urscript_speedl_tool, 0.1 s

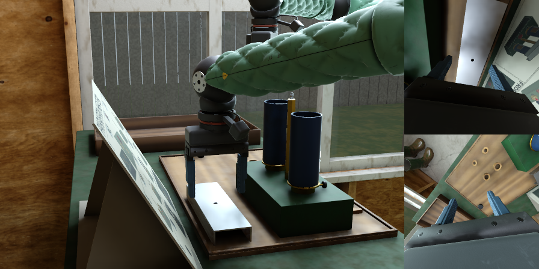R 158 158 1204, 0 100 0, -33 0 -95, 70. L 25 320 846, 0 100 0, -97 0 -22, 86. Camera 388, 0 24 97, 100 1 0

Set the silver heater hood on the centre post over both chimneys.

speedl(in_tool([0.000, 0.000, 0.000, 0.00, 0.00, 0.00]), a=5) # right
rq_move(93) # right
speedl(in_tool([0.007, 0.004, 0.021, 0.00, 0.00, 0.00]), a=5) # left
rq_move(55) # left
